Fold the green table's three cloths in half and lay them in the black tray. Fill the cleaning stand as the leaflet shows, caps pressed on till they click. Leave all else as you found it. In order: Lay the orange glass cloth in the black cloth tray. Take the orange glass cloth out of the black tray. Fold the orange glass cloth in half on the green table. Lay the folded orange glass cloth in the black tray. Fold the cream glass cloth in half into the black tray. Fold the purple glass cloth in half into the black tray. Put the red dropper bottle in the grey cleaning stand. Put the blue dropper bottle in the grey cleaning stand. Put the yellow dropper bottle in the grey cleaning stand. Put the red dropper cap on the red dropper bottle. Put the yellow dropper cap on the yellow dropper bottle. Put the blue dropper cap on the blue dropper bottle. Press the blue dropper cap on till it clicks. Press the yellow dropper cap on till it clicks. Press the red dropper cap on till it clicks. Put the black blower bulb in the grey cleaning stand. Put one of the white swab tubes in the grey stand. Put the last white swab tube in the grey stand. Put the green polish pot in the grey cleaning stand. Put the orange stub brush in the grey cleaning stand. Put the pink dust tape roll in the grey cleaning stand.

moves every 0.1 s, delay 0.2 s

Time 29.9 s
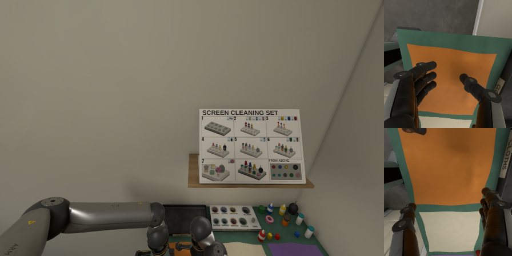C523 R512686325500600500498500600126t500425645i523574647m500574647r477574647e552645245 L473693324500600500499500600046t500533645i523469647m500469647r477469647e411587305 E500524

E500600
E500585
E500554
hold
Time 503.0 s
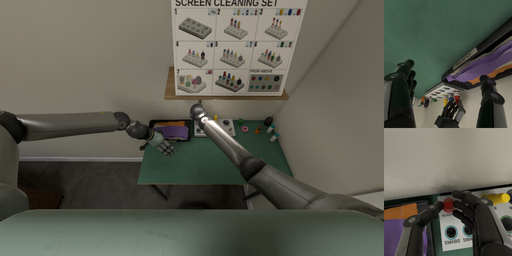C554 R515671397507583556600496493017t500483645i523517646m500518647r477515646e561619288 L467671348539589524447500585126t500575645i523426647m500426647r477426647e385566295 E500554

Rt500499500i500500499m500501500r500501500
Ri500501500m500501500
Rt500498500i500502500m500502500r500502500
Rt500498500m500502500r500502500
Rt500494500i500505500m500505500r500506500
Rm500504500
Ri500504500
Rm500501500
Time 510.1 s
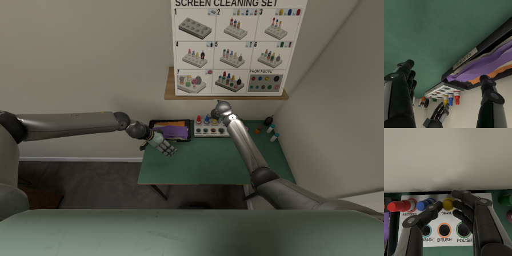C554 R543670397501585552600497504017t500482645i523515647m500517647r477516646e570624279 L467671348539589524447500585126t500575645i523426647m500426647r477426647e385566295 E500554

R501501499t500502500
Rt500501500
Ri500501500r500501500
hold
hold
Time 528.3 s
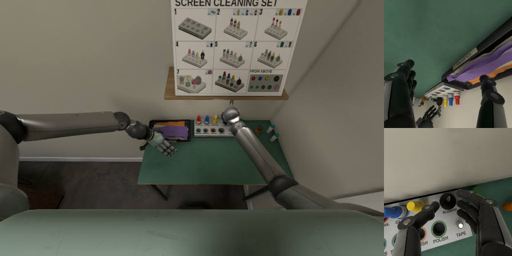C554 R562666391518578560598491483033t500474645i523525647m500525647r477525647e586625271 L467671348539589524447500585126t500575645i523426647m500426647r477426647e385566295 E500554

R512500482498504502500
R520500477498507502500
R529499472498510502500
R536499471498513502500
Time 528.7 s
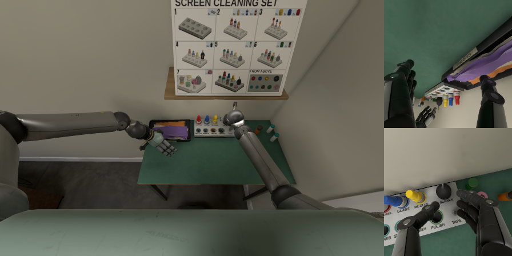C554 R564665383516580557598494481033t500474645i523525647m500525647r477525647e587628265 L467671348539589524447500585126t500575645i523426647m500426647r477426647e385566295 E500554

R539500474499516503500
R542500478499517503500
R544500481499517503500e510498490
R546500484498517502500
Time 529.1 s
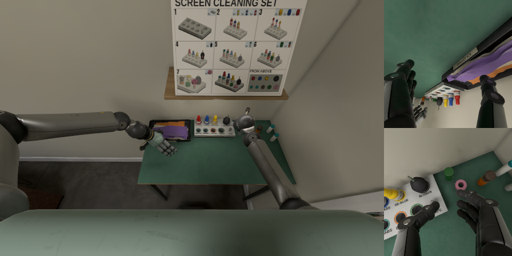C554 R579665372524582552593497463033t500474645i523525647m500525647r477525647e591629255 L467671348539589524447500585126t500575645i523426647m500426647r477426647e385566295 E500554

R546500487498516502500
R546501489499515502500
R545501490499514501500
R545501492499513501500
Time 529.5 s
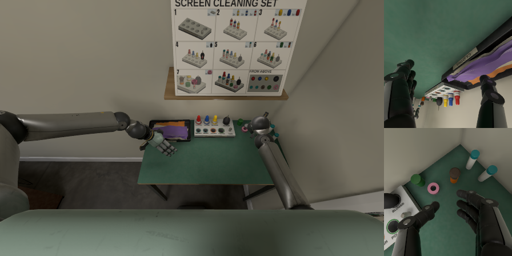C554 R600666365532585543580500440033t500474645i523525647m500525647r477525647e594629251 L467671348539589524447500585126t500575645i523426647m500426647r477426647e385566295 E500554

R542501495499511501500
R534501497499509501500
R525500498499507500500
R518502500500505499500
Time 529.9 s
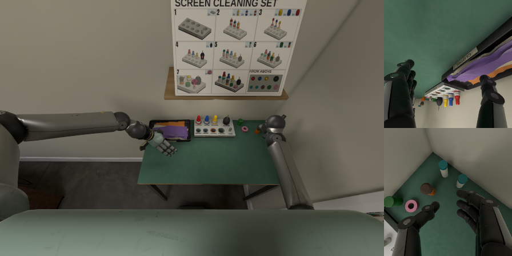C554 R619667361537586534567500426033t500474645i523525647m500525647r477525647e594629252 L467671348539589524447500585126t500575645i523426647m500426647r477426647e385566295 E500554

R514506502500503499500
R514510503500502500500
R513511504500502500500
R510508504500502500500e503498507
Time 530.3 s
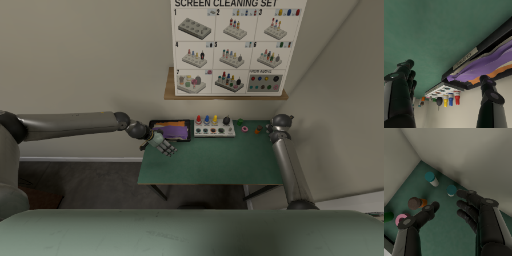C554 R628669362540586531561500421033t500474645i523525647m500525647r477525647e595628254 L467671348539589524447500585126t500575645i523426647m500426647r477426647e385566295 E500554

Re504498503
hold
hold
hold
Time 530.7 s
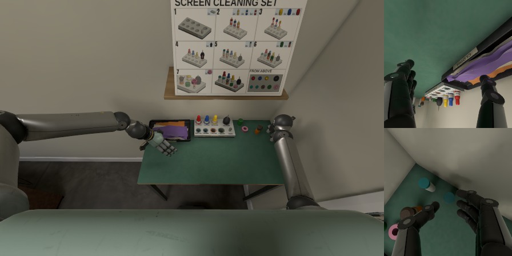C554 R633672363540587529559500419033t500474645i523525647m500525647r477525647e596627257 L467671348539589524447500585126t500575645i523426647m500426647r477426647e385566295 E500554

hold
hold
R501502499
R503504499
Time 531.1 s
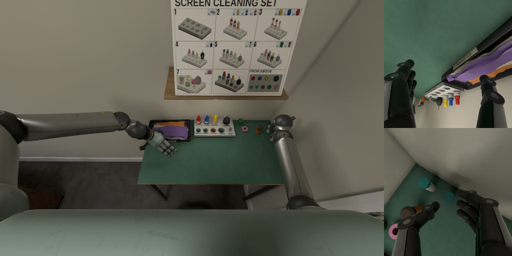C554 R632672363540587529559500419033t500474645i523525647m500525647r477525647e596627257 L467671348539589524447500585126t500575645i523426647m500426647r477426647e385566295 E500554

R504506500
R505508501
R505509502
R505508502
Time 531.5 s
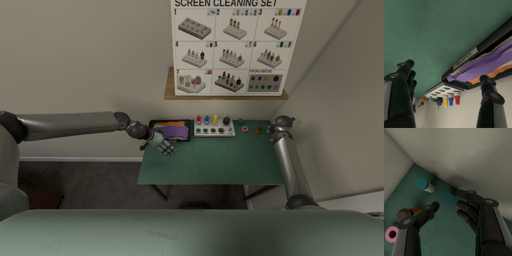C554 R634675364540587529559500419033t500474645i523525647m500525647r477525647e595627257 L467671348539589524447500585126t500575645i523426647m500426647r477426647e385566295 E500554

R504506501
R502504500
hold
hold
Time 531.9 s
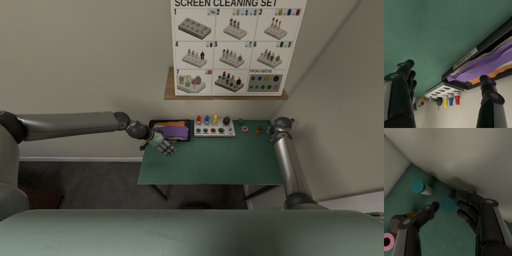C554 R636679365540587529559500419033t500474645i523525647m500525647r477525647e595627258 L467671348539589524447500585126t500575645i523426647m500426647r477426647e385566295 E500554

R500499499
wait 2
R500499500t500503501i500496500m500496500r500496500
Rt500504501i500494500m500494500r500494500
hold
Rt500506500i500495500m500495500r500495500
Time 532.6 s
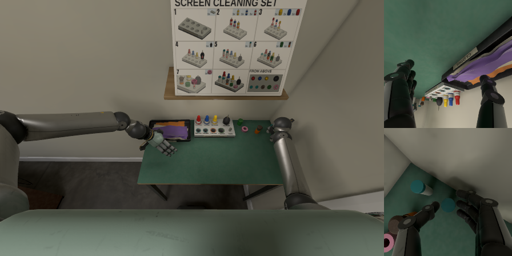C554 R636679365540587529559500419031t500475645i523524647m500523647r477523647e594627259 L467671348539589524447500585126t500575645i523426647m500426647r477426647e385566295 E500554

Rt500506498i500497499m500497499r500497499
Rt500502500i500498500m500498500r500498500
Rt500503499m500497499
Rt500505498i500497499m500495498r500497499
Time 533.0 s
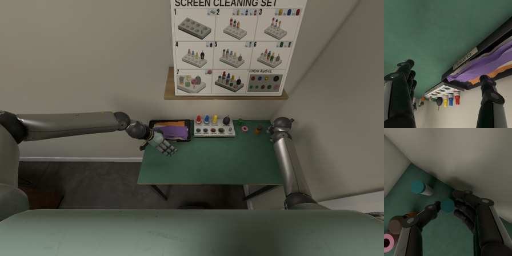C554 R636679365540587529559500419021t500480645i523518646m500519647r477518646e594627259 L467671348539589524447500585126t500575645i523426647m500426647r477426647e385566295 E500554

Rt500509497i500496499m500494498r500496499
Rt500507498r500497499
hold
Rt500504499m500494499
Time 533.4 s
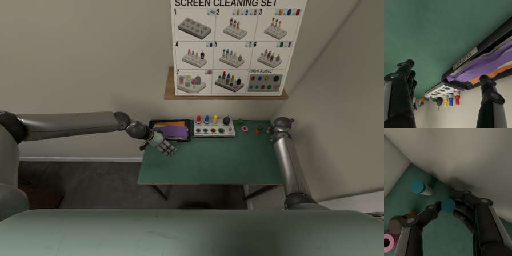C554 R636679365540587529559500419020t500482644i523515646m500519647r477515646e594627259 L467671348539589524447500585126t500575645i523426647m500426647r477426647e385566295 E500554

R500498499t500502500i500501500m500495499
R499493499t500501500r500501500
R498488498501499500500t500501500m500495499
R498486497t500501500i500502501m500496499r500502501
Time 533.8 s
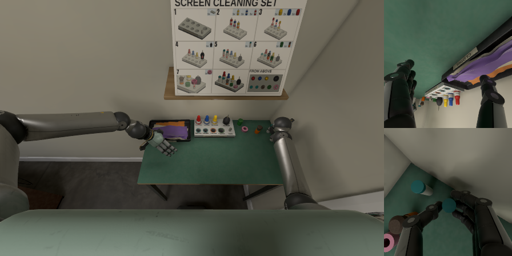C554 R636678365540587529559500419020t500482645i523514646m500520647r477515646e594627259 L467671348539589524447500585126t500575645i523426647m500426647r477426647e385566295 E500554

R496486497500498500500
R489484497500496500500t500501500
R480485496500493500500m500497499
R470486495500489500500t500500499
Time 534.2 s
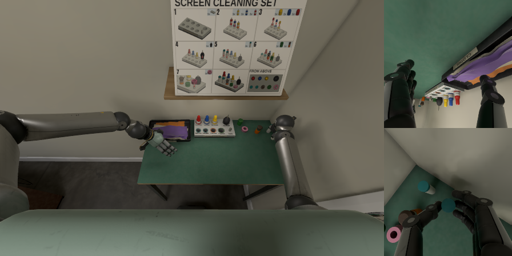C554 R634673364540586531561500421021t500481645i523516646m500519647r477516646e595627257 L467671348539589524447500585126t500575645i523426647m500426647r477426647e385566295 E500554

R461489494500487500500
R456493494500487500500i500501500
R455496496500487500500t500501500
R455498498500487500500t500503500i500499500m500496499r500499500
